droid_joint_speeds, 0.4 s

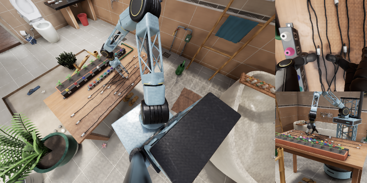R joints 34 48 40 107 -57 53 -145, 685 -113 54, -6 -23 -97, -99 -8 8, 26, tips 0 -26 158, 30 124 157, 0 24 160, -30 125 157. Torso joints 496. Base. Camera -8 163 830, 39 -30 -87, -61 -79 0

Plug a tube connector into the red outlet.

[0.19, 0.01, -0.01, -0.20, 0.05, 0.03, -0.08, 0.73, 0.000, -0.023, 0.000, 0.000, 0.000, 0.000, 0.000, 0.021, 0.000, 0.000, 0.000, 0.000, -0.001, 0.000, 0.000, 0.000]
